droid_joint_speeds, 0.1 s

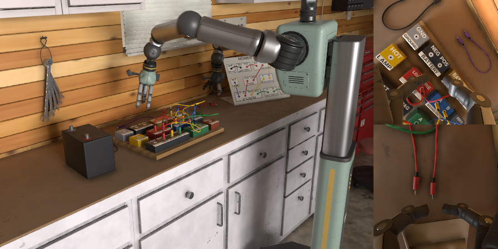R joints 82 36 -91 36 -76 -3 125, 680 -461 57, 10 -6 -99, 81 -57 11, 19, tips 0 -19 129, 23 102 129, 0 18 130, -23 103 129. L joints 110 24 -121 70 -62 13 -97, 724 209 197, 28 -1 -96, 54 -83 16, 24, tips 0 22 145, 23 -98 133, 0 -20 147, -23 -102 129. Torso joints 834. Base. Camera -289 1556 658, 47 -81 -33, -87 -50 -2

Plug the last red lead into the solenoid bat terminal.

[-0.10, -0.11, -0.09, -0.21, 0.16, 0.13, -0.40, 0.85, 0.000, 0.000, 0.000, 0.000, 0.000, 0.000, 0.000, 0.000, 0.000, 0.000, 0.000, 0.000, 0.00, 0.00, 0.00, 0.00, 0.00, 0.00, 0.00, 0.81, 0.000, 0.000, 0.000, 0.000, 0.000, 0.000, 0.000, 0.000, 0.000, 0.000, 0.000, 0.000, 0.000, 0.000, 0.000, 0.00]
